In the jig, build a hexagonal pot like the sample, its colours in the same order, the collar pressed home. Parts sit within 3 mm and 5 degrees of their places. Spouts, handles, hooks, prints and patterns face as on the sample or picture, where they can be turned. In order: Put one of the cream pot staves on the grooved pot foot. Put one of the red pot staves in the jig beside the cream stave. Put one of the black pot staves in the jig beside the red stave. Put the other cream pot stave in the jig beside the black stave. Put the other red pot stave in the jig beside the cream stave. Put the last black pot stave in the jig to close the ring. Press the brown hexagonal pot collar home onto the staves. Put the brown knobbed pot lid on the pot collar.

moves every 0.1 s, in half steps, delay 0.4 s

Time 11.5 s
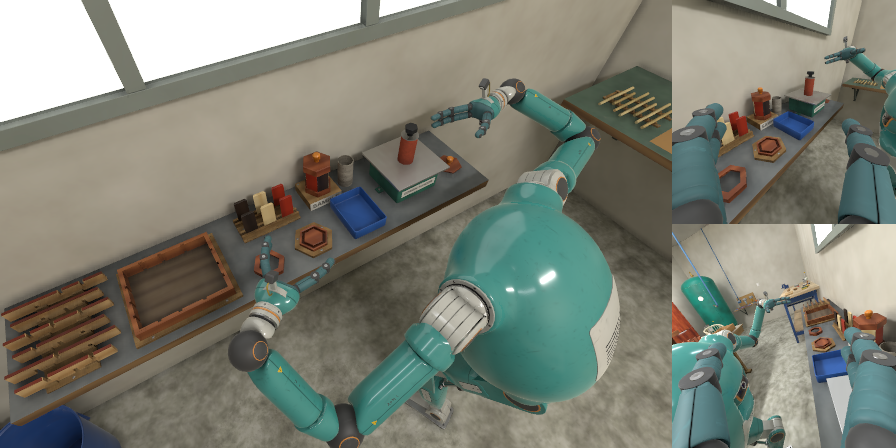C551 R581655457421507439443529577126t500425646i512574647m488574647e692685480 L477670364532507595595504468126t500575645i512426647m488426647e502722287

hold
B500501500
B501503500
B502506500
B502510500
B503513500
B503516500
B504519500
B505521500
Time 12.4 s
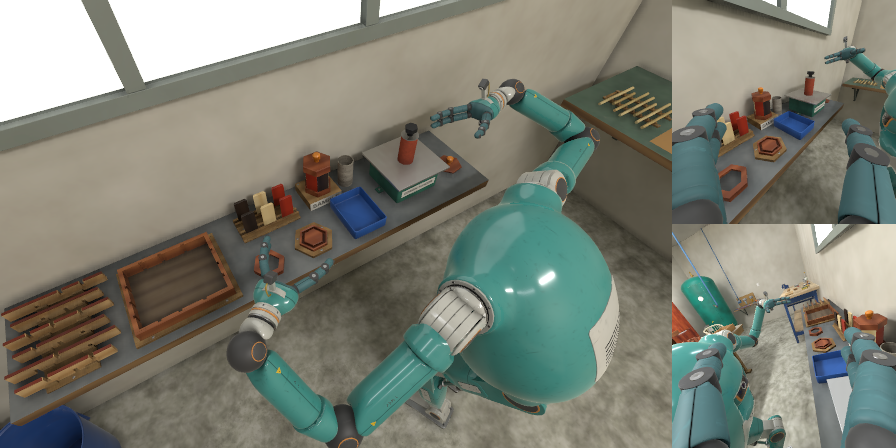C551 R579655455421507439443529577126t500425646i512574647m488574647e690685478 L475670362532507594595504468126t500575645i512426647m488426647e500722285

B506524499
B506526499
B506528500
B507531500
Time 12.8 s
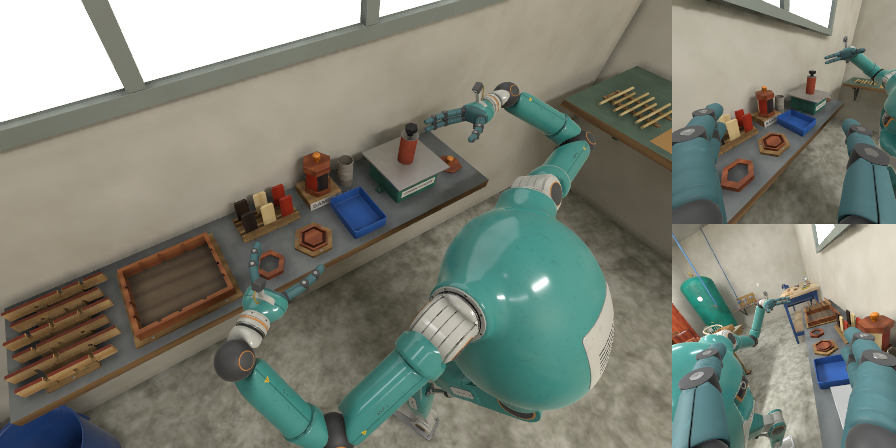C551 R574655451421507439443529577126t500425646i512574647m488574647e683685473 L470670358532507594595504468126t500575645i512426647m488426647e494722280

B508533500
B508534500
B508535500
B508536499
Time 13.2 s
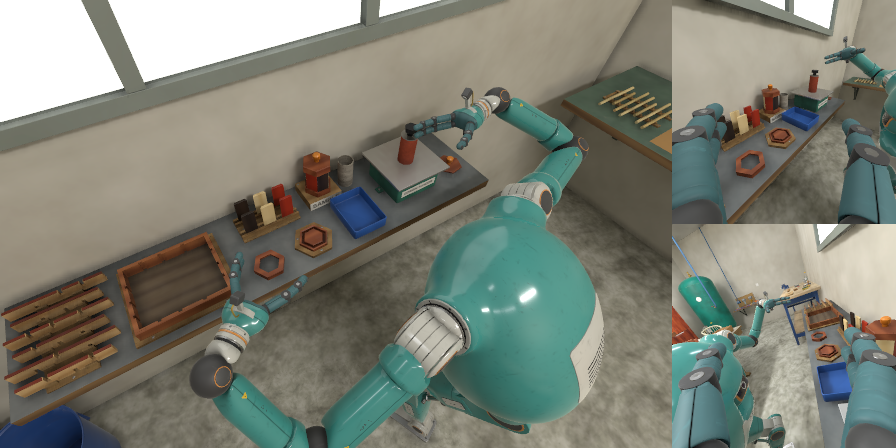C551 R564655443421507439443529577126t500425646i512574647m488574647e673685465 L460670351532507594595504468126t500575645i512426647m488426647e484722273

B508538499
B509539500
B509538500
B509538499
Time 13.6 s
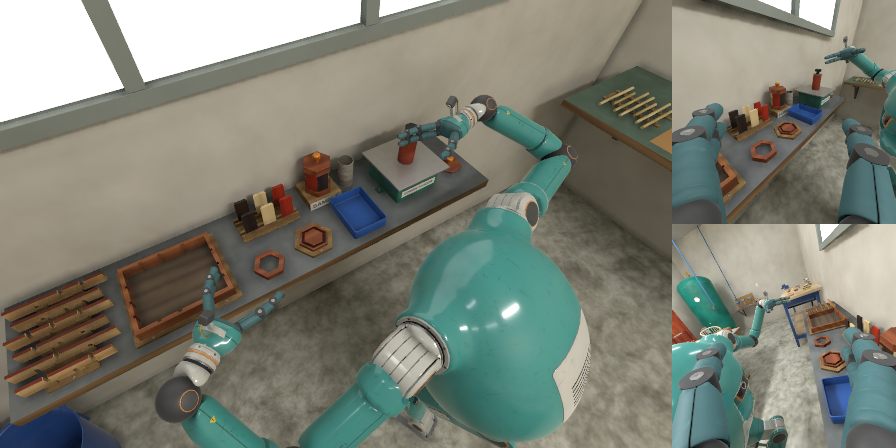C551 R552655433421507439443529577126t500425646i512574647m488574647e661685455 L448670341532507594595504468126t500575645i512426647m488426647e471722263

B509539499
B509538500
B508538500
B508537500
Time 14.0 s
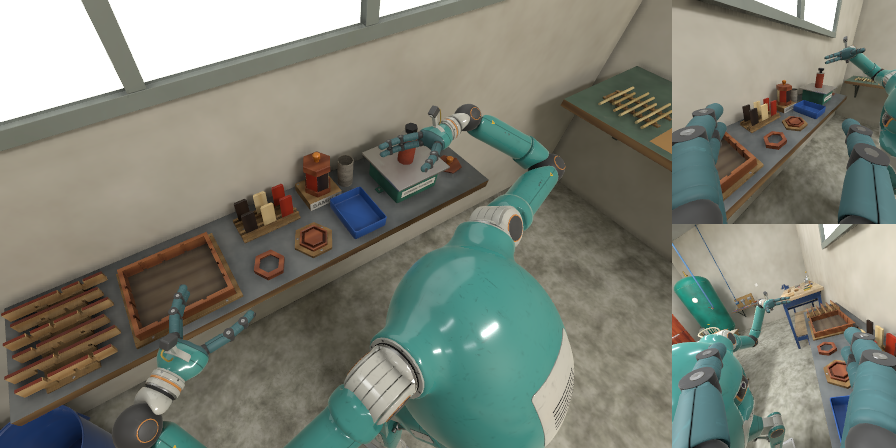C551 R538655423421507439443529577126t500425646i512574647m488574647e647685444 L434670330532507594594503467126t500575645i512426647m488426647e457722252

B508536499
B508534499
B508532500
B507530500
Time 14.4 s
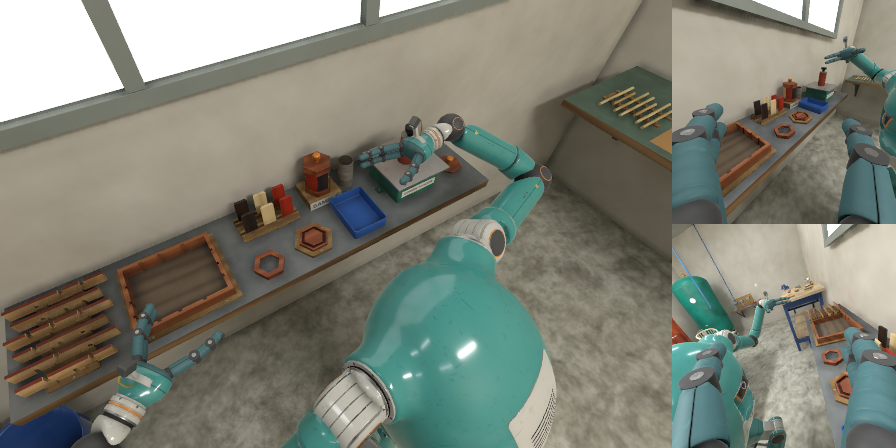C551 R523655411421507439443529577126t500425646i512574647m488574647e634685433 L419670318532507594594504467126t500575645i512426647m488426647e444722242

B506528500
B506526500
B505524500
B505521499
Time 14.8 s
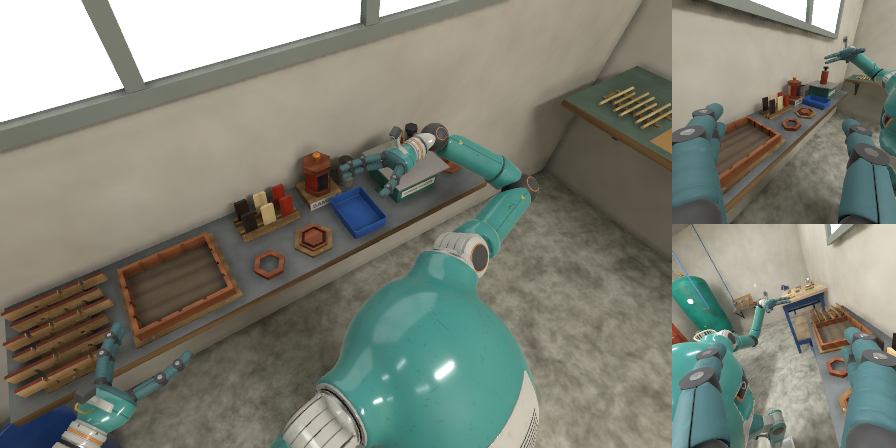C551 R512655403421507439443529577126t500425646i512574647m488574647e622685424 L408670310532507594594503467126t500575645i512426647m488426647e432722233

B504518499
B503515500
B503513500
B503510500
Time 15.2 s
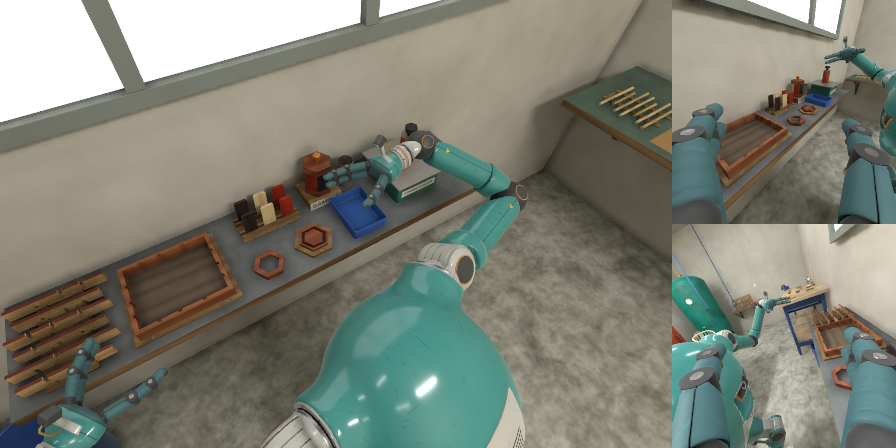C551 R503655396421507439443529577126t500425646i512574647m488574647e614685417 L399670303533507594594503467126t500575645i512426647m488426647e423722226

B502506500
B500503500
hold
hold
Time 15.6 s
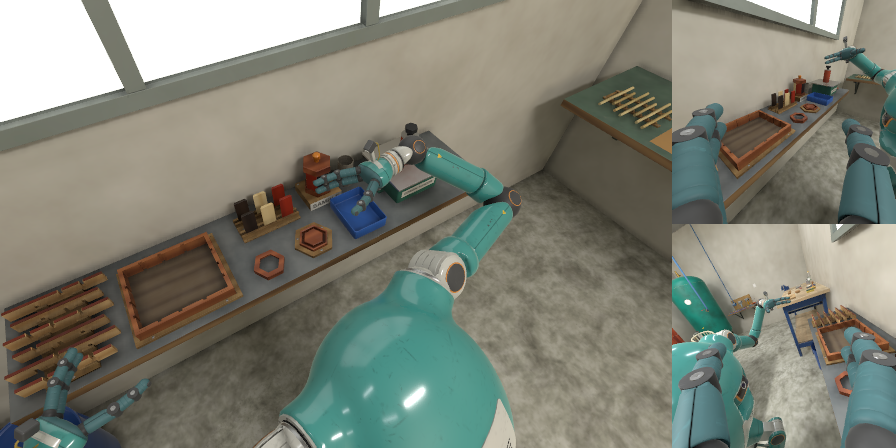C551 R499655391421507439444529577126t500425646i512574647m488574647e609685413 L394670299533507594594504467126t500575645i512426647m488426647e418722222

hold
hold
Re497510503
Re486528510
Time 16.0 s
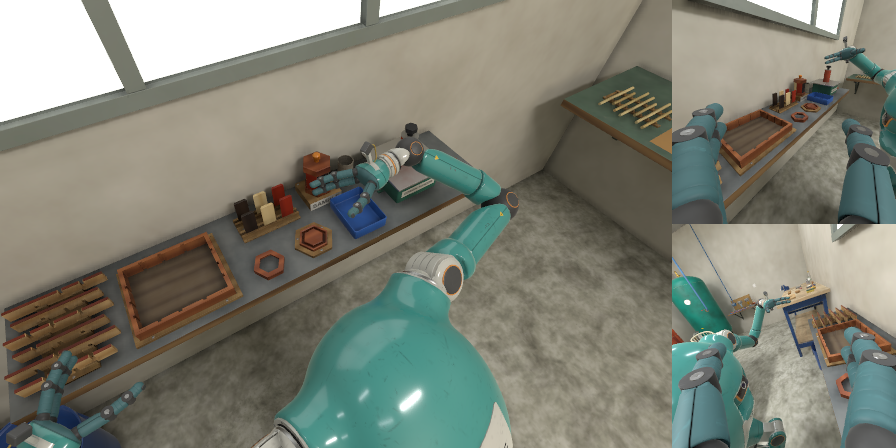C551 R498655391421507439444529577126t500425646i512574647m488574647e609685413 L393670299533507594594504467126t500575645i512426647m488426647e418722222

Re478540513
Re471548517
Re471546515
Re467544516
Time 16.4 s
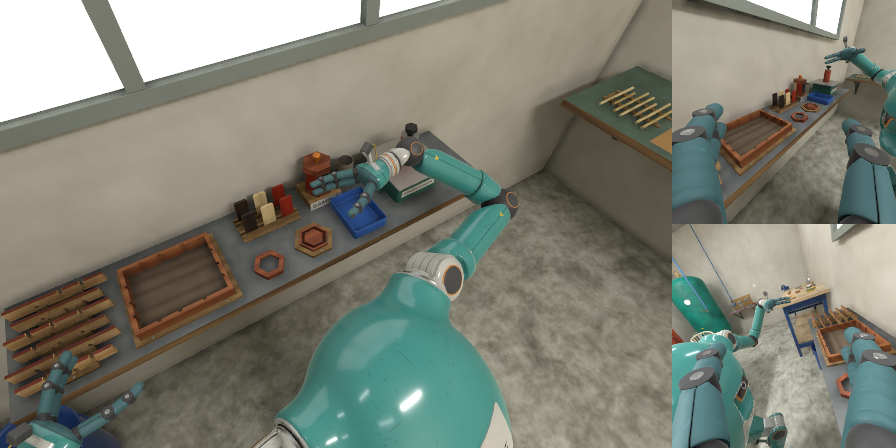C551 R498655391421507439444529577126t500425646i512574647m488574647e607688414 L393670299533507594594504467126t500575645i512426647m488426647e418722222

Re466544514
Re460546515
Re456544514
Re452544515
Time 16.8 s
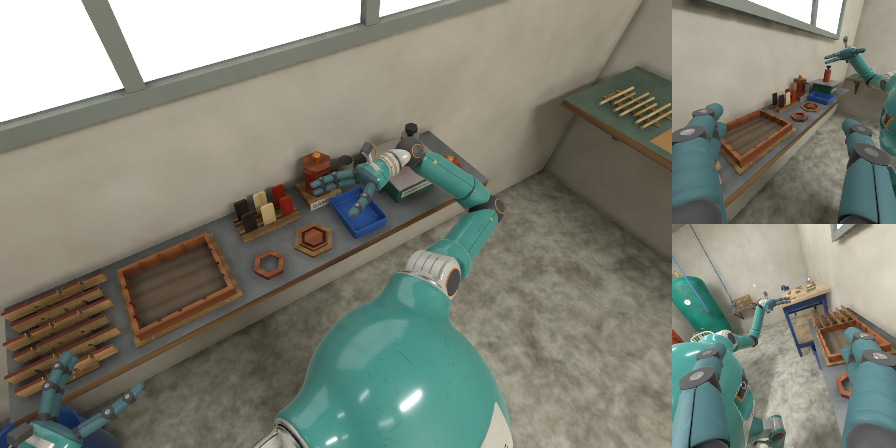C551 R498655391421507439443529577126t500425646i512574647m488574647e601698417 L393670299533507594594504467126t500575645i512426647m488426647e418722222

Re450542514
Re445542513
Re441540512
Re437538511
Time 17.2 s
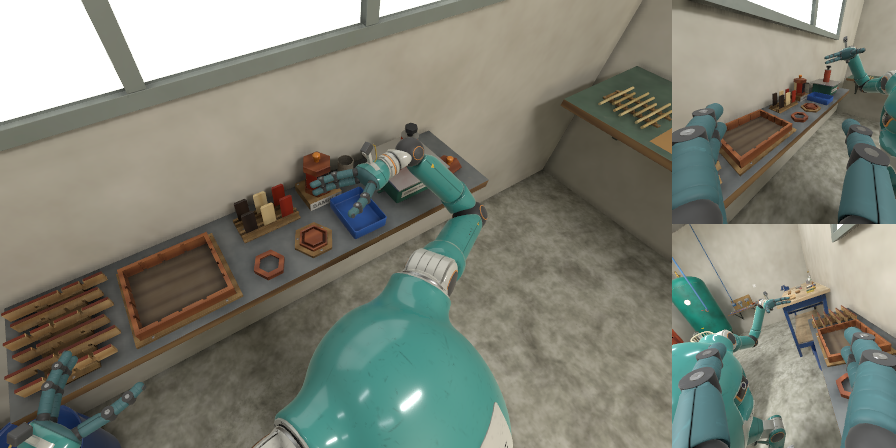C551 R498655391421507439443529577126t500425646i512574647m488574647e591708420 L393670299533507594594504467126t500575645i512426647m488426647e418722222

Re432534510
R499502502501500498500t500508500i500492500m500492500e447520508
R493506506503500495500t500512500i500488500m500488500e475498508
R485510514509498488500t500511500i500489500m500489500
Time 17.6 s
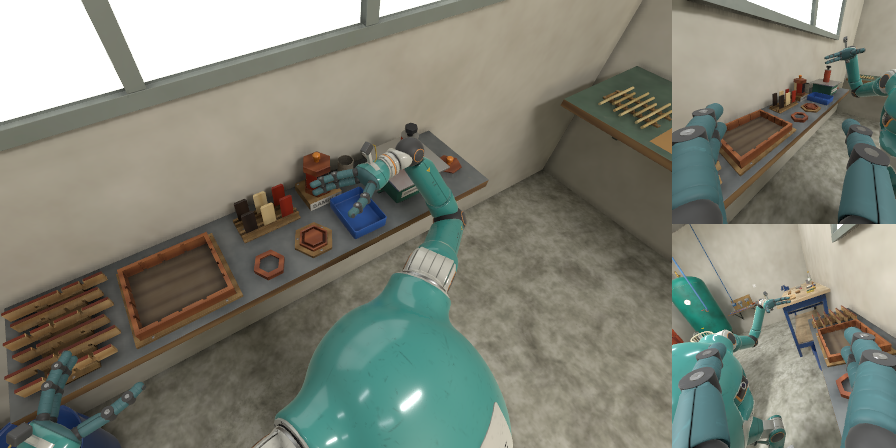C551 R498655391421507439444529577126t500425646i512574647m488574647e578717423 L393670299533507594594504467126t500575645i512426647m488426647e418722222

R474516522516496480500t500509499i500490499m500490499
R464520529521496475500t500507500i500489500m500489500
R454526533526496469500t500506500i500489500m500489500
R451530536527494467500t500506500i500488500m500488500
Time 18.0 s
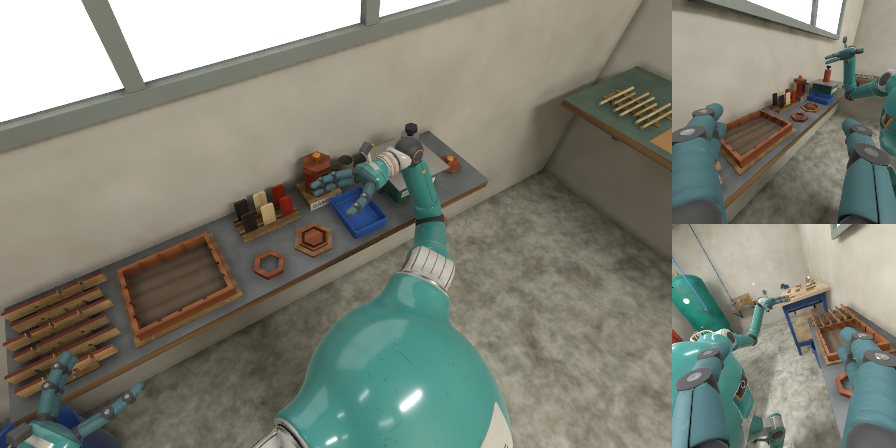C551 R496656392421511439444529578113t500434646i512564647m488564647e571717426 L393670299533507594594504467126t500575645i512426647m488426647e418722222

R449530539527494467500t500507500i500489500m500489500
R449530537527496467500t500507500i500489500m500489500
R451530536530496468500t500508500i500488500m500488500
R451532538530496468500t500508500i500488500m500488500
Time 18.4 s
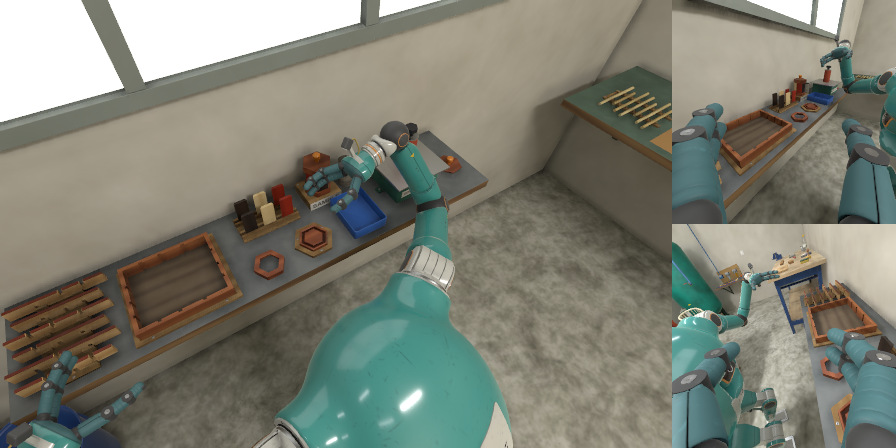C551 R487662399431541441447527580090t500443646i512550647m488550647e570700433 L393670299533507594594504467126t500575645i512426647m488426647e418722222

R449532539530496468500t500509500i500488500m500488500
R449532537530496468500t500509500i500488500m500488500
R449532535531496468500t500509500i500495500m500495500
R449534535532494470500t500511500i500495500m500495500e412470502
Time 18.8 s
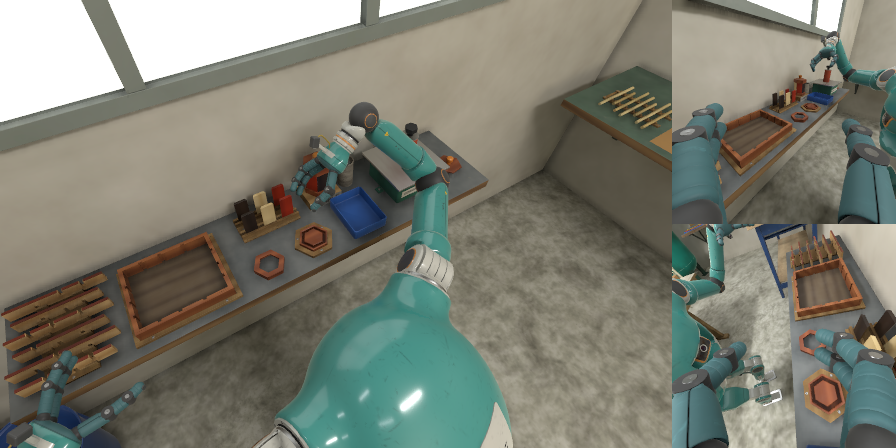C551 R476670408446568450450522584068t500452646i512537647m488537647e563680437 L393670299533507594594504467126t500575645i512426647m488426647e418722222

R449534535532494470500t500512500e421460496
R450536532532496470500t500502500e428454492
R452538532532496470500t500510497i500490497m500490497e433456487 Le502498500
R454542531530496472500t500504500i500499500m500499500e436460482
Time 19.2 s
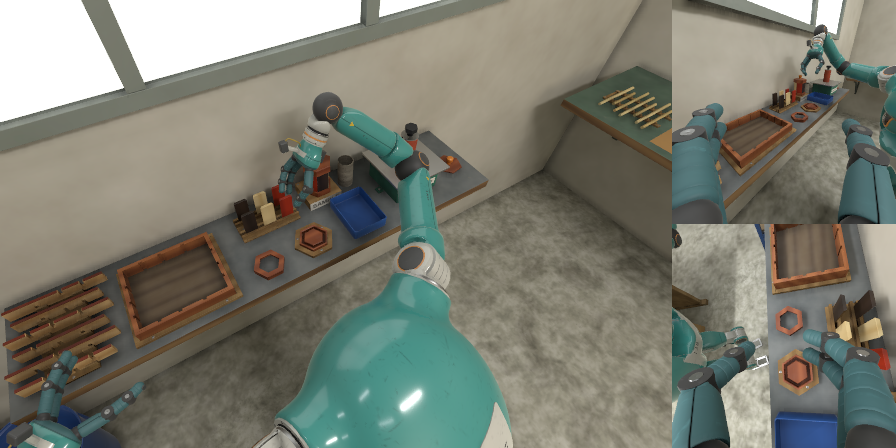C551 R467677416465586464451515586049t500461646i512528647m488528647e544672439 L393670299533507594594504467126t500575645i512426647m488426647e418722222

R454544531527496477500t500511497i500493498m500493498e440464481
R458540530523496482500t500519494i500488496m500488496e446474482
R463536527516496488500t500500501i500503501m500503501e461482484
R472528521509498494500e477488489
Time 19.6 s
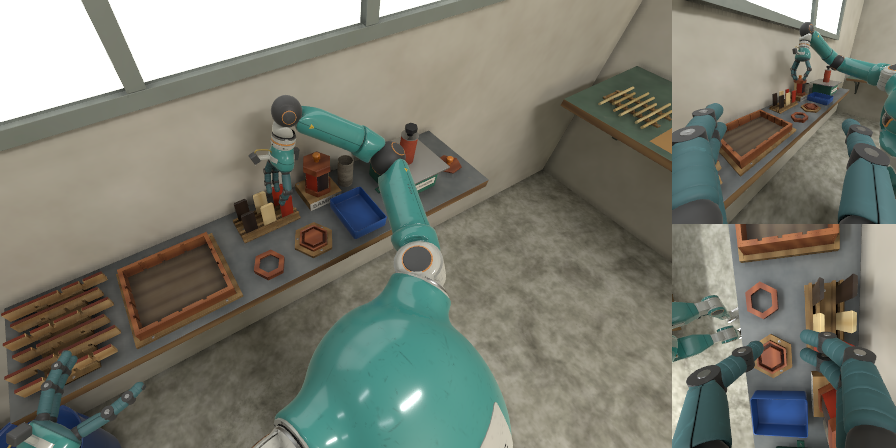C551 R456686425490599488449506586031t500473645i512521646m488521646e528662436 L393670299533507594594503467126t500575645i512426647m488426647e418722222

R483516514e488494495
R492510508t500495501e493494497
R497504503i500502500m500502500
hold
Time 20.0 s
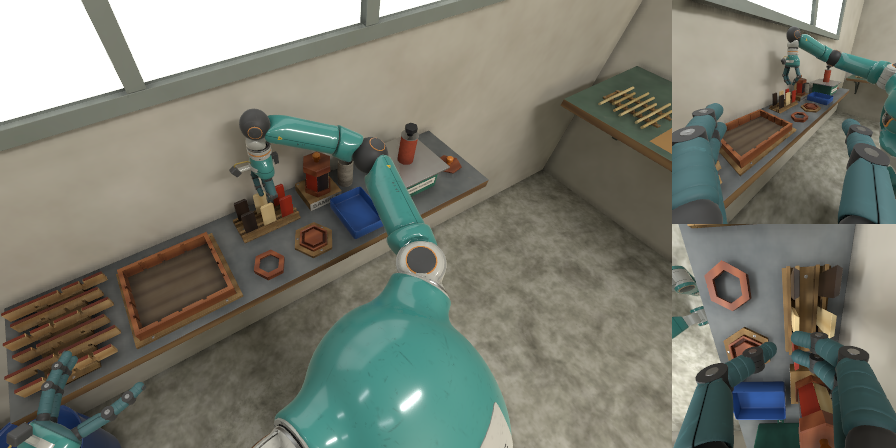C551 R448694430500600499447501585019t500482643i512518645m488518645e519658432 L393670299533507594594503467126t500575645i512426647m488426647e418722222

hold
hold
R500508502t500505500i500495500m500495500
R500518502
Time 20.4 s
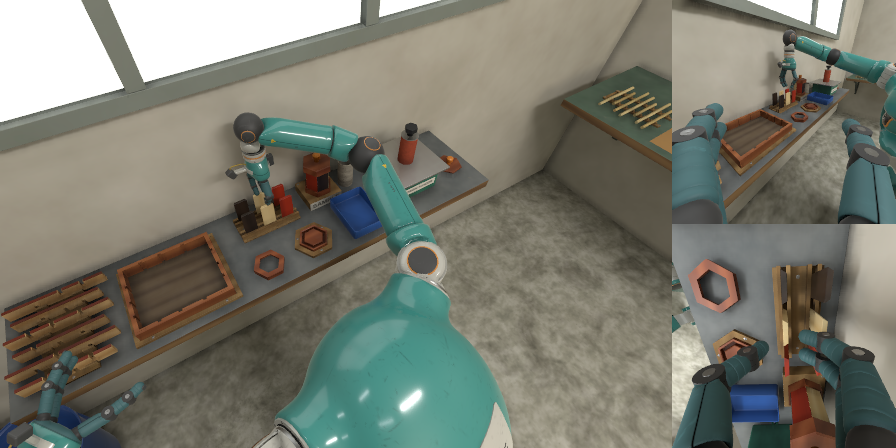C551 R447695432500600500447500585034t500474645i512525647m488525647e518657432 L393670299533507594594504467126t500575645i512426647m488426647e418722222

R501532504500502500500t500505500i500495500m500495500
R503544505t500505500i500495500m500495500
R503550503t500505500i500495500m500495500
R500548500t500505500i500495500m500495500
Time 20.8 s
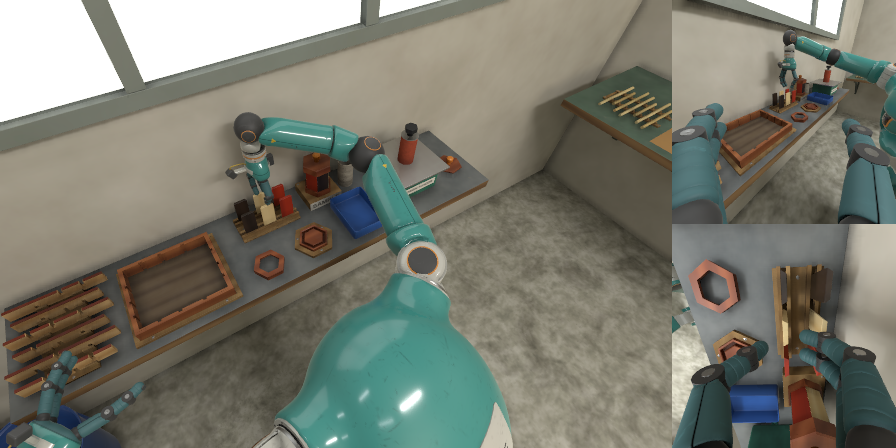C551 R447697432500600500447500585028t500477645i512522647m488522647e519658432 L393670299533507594594504467126t500575645i512426647m488426647e418722222

R500536500t500505500i500495500m500495500
R500522500t500505500i500495500m500495500
R500510500t500505500i500495500m500495500
Rt500505500i500495500m500495500
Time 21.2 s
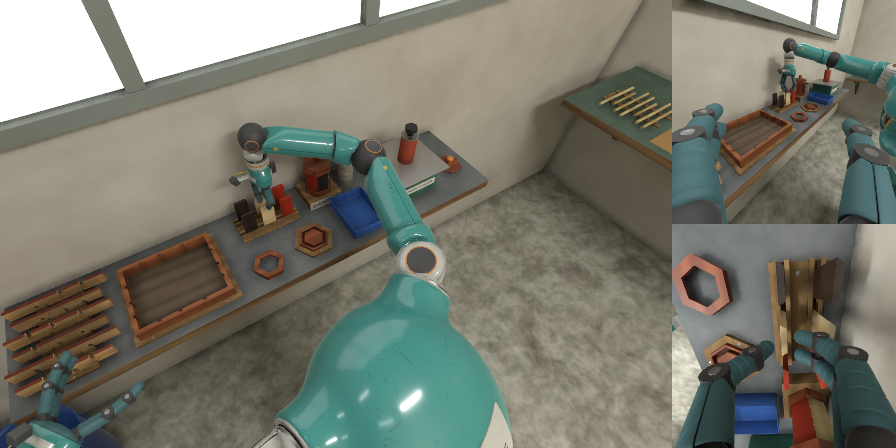C551 R447706433500600500448500586018t500482645i512517647m488517647e520663434 L393670299533507594594504467126t500575645i512426647m488426647e418722222

Rt500505500i500495500m500495500
Rt500499500i500497500m500497500
R500498500t500512495i500491496m500491496
R500494500500502500500t500523487i500482491m500482491
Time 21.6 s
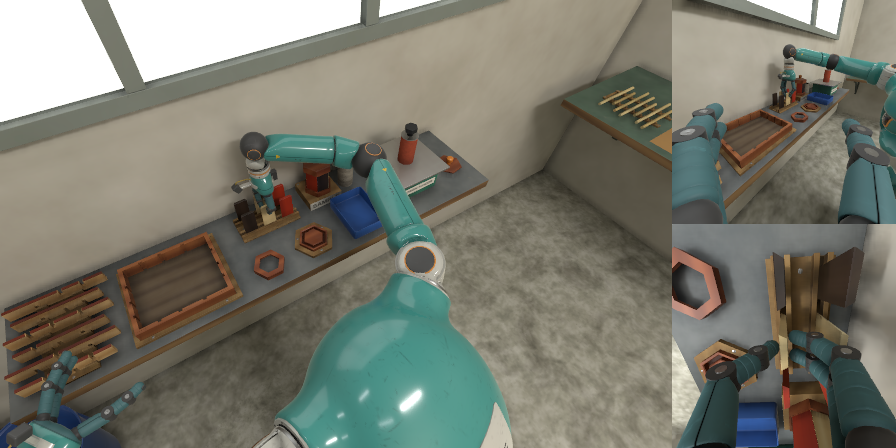C551 R447710433500600500448500586007t500488645i512512647m488512647e521664434 L393670299533507594594504467126t500575645i512426647m488426647e418722222

R500484500500504500500t500532479i500476486m500476486
R501478498500506500500
R507472494500520500500t500531480i500476487m500476487
R516468490500538500500
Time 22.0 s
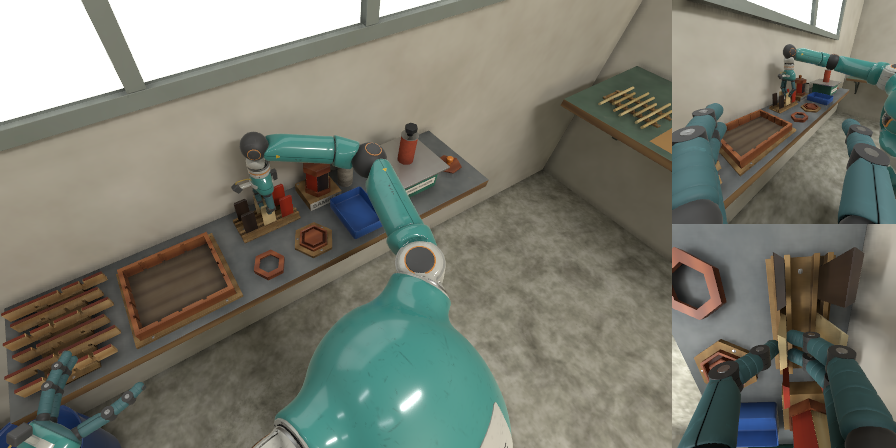C551 R447710433500600500449500586003t500489645i512509647m488509647e521664434 L393670299533507594594504467126t500575645i512426647m488426647e418722222

R525470484500558500500t500530481
R532478480502572500500
R543486473502580500500
R550492468502584500500e545480506
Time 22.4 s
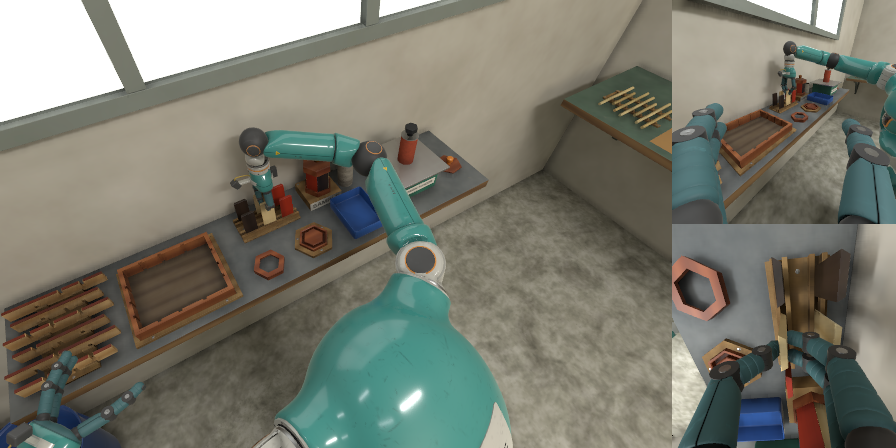C551 R448705432500600500459500591001t500491645i512509646m488509646e522661434 L393670299533507594594503467126t500575645i512426647m488426647e418722222

R553498465502586500500
R552502467501584498500
R547506473500584498500
R542508478500586498500
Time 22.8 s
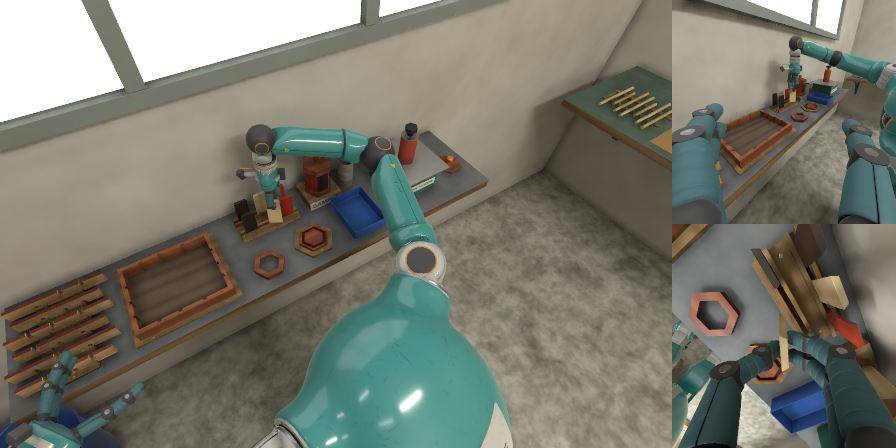C551 R456700427500600502513498599001t500491645i512509646m488509646e530658435 L393670299533507594594503467126t500575645i512426647m488426647e418722222

R535512484501586498500
R526514488501584498500
R517514494500576498500e514492499
R512512497499566496500
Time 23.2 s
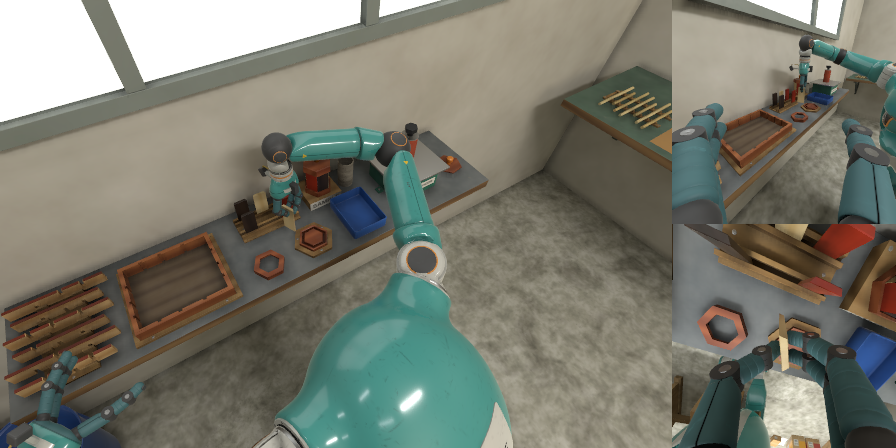C551 R468701420503600502575496566001t500491645i512509646m488509646e538656436 L393670299533507594594503467126t500575645i512426647m488426647e418722222

R506506499500546498500
R502504501500528500500
R502502501500514500500
hold
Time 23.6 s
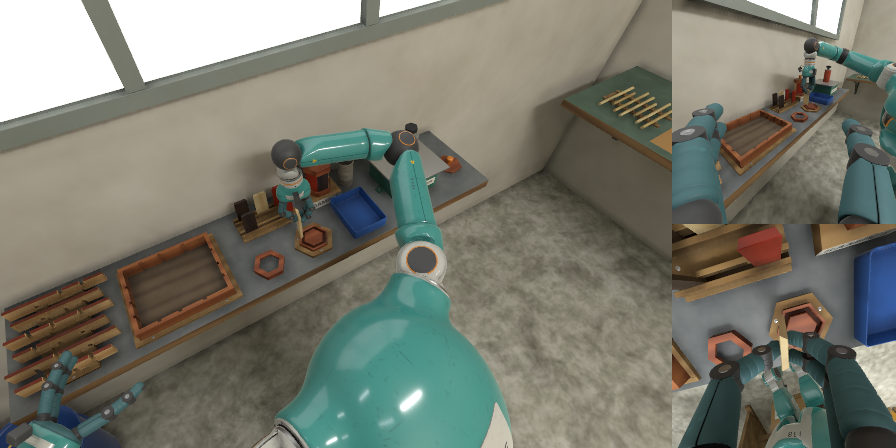C551 R473704418506600501599494515001t500491645i512509646m488509646e541655436 L393670299533507594594504467126t500575645i512426647m488426647e418722222

R500500500
hold
hold
R500502500
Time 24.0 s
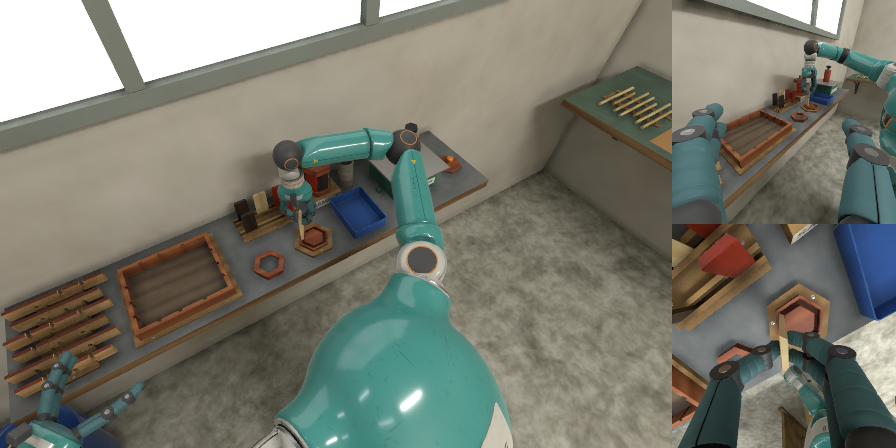C551 R473705418506600500600494501001t500491645i512509646m488509646e542655436 L393670299533507594594504467126t500575645i512426647m488426647e418722222

R500502500499502502500
R501506498
R501508498500502502500
R500510500
R500510500
R500510500
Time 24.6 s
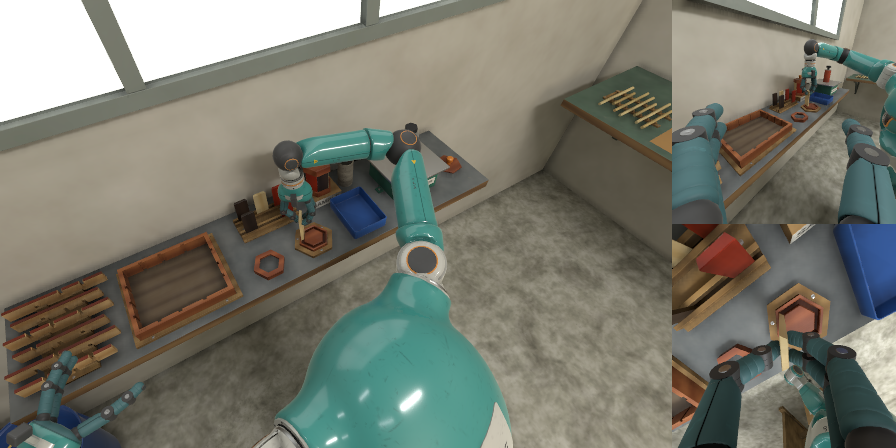C551 R473705418505600499600495500001t500491645i512509646m488509646e543656436 L393670299533507594594504467126t500575645i512426647m488426647e418722222

R500510500
R500510500
R500510500
R500508500
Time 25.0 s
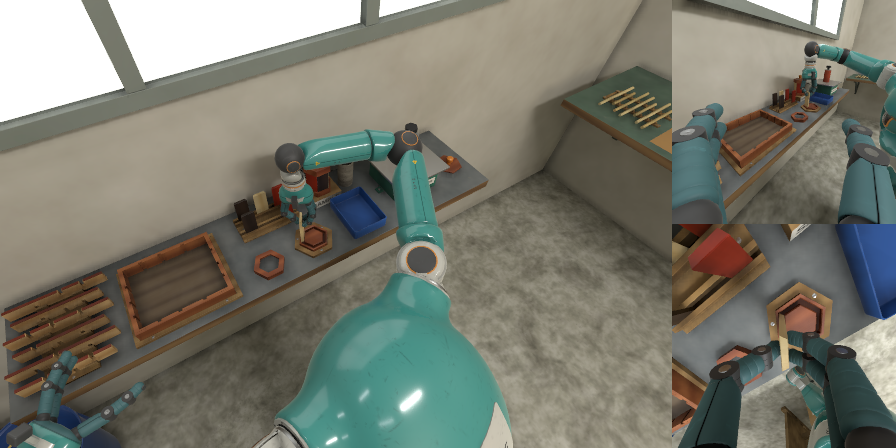C551 R474707418504600500600496500001t500491645i512509646m488509646e543656437 L393670299533507594594504467126t500575645i512426647m488426647e418722222

R500506500
hold
hold
Rt500523487i500481491m500481491
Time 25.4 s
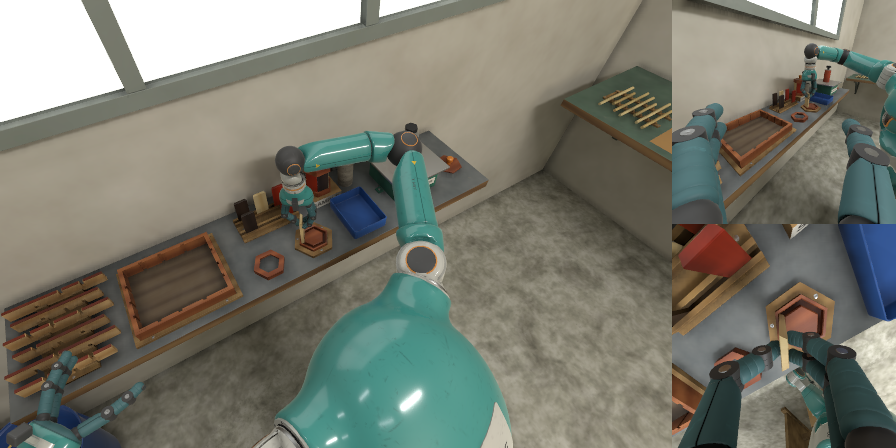C551 R474710418505600500600495500001t500491645i512509646m488509646e543657437 L393670299533507594594504467126t500575645i512426647m488426647e418722222

R500498500t500508496i500493497m500493497
R500496500t500499500i500501500m500501500
R500496500t500498500i500502500m500502500
R500492500t500497500i500503500m500503500
R500486500t500497500i500504500m500504500
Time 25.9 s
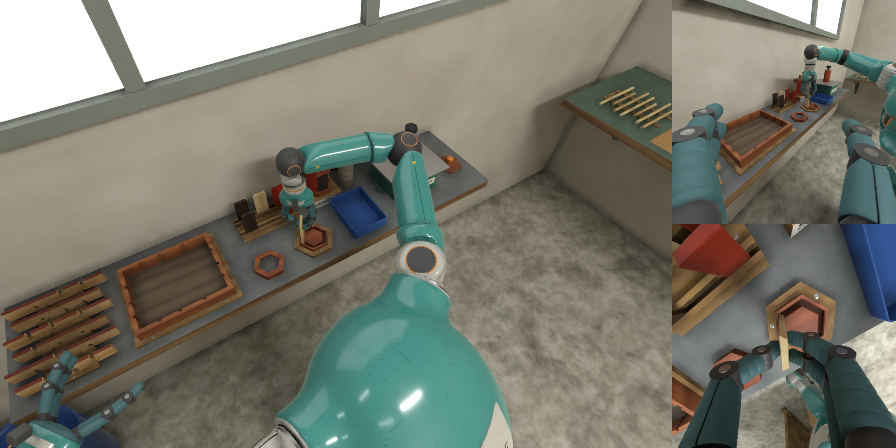C551 R474710418505600500600495500002t500490645i512509646m488509646e543657437 L393670299533507594594504467126t500575645i512426647m488426647e418722222

R500470500500502500500t500490500i500510500m500509500
R499456502500506500500t500492500i500508500
R494448510500518500500i500506500
R488450519500534502500
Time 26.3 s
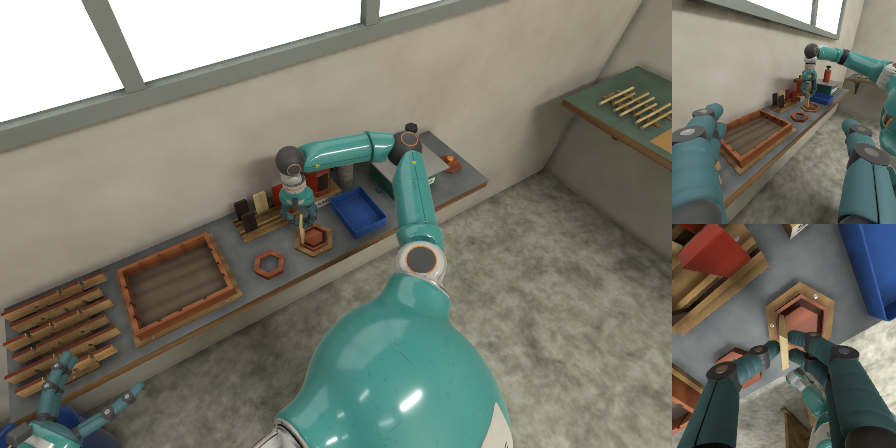C551 R474708418504600500600496500009t500487645i512512647m488513647e543657437 L393670299533507594594504467126t500575645i512426647m488426647e418722222

R480468536500552502500t500499500
R471490550500566502500
R465510562500572502500e483498498
R462522566501574504500
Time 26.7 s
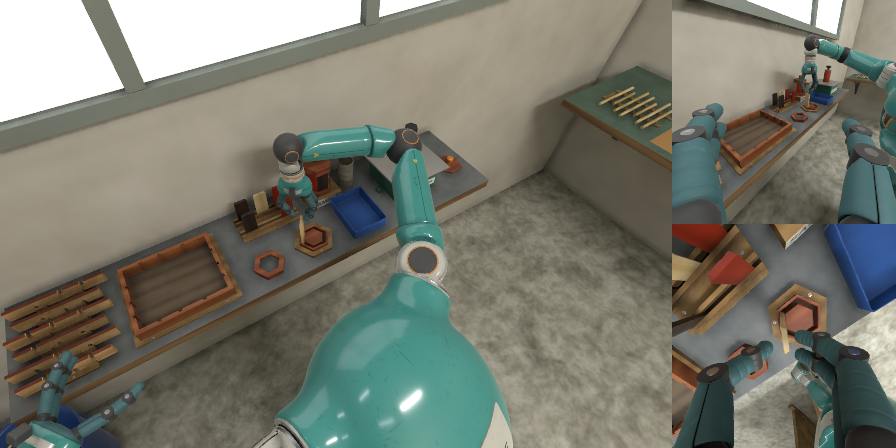C551 R472697420504600499599496486024t500479645i512520647m488520647e542654436 L393670299533507594594504467126t500575645i512426647m488426647e418722222

R465522560503568503500
R472520548502558501500
R481514531502542501500
R490508519502526501500
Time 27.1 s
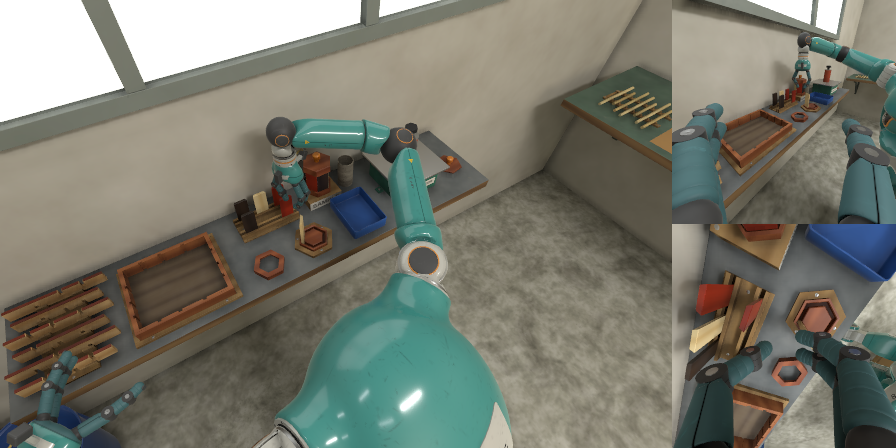C551 R464699434501600498574498432025t500478645i512521647m488521647e538653435 L393670299533507594594504467126t500575645i512426647m488426647e418722222

R496504509
hold
hold
hold
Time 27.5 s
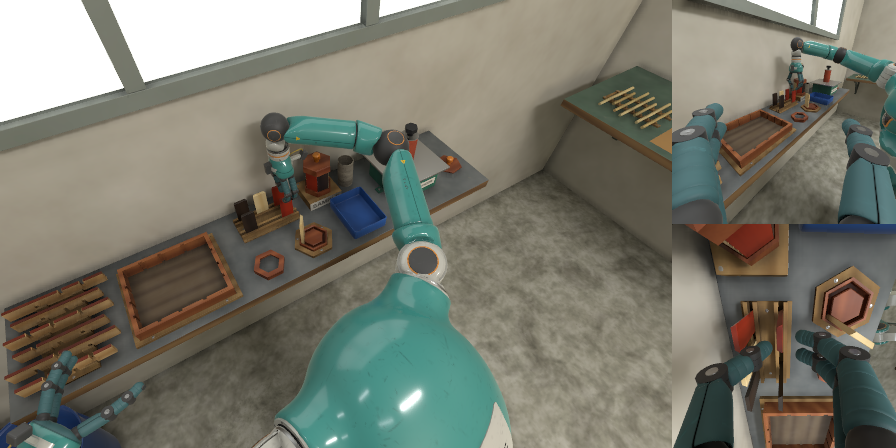C551 R460701440500600499553499415025t500478645i512521647m488521647e534655435 L393670299533507594594504467126t500575645i512426647m488426647e418722222

R498506500t500504500i500495500m500495500
R498516500
R498528500i500495500m500495500
R500534500502502500500t500504501i500495500m500495500
R500530500t500504501i500495500m500495500
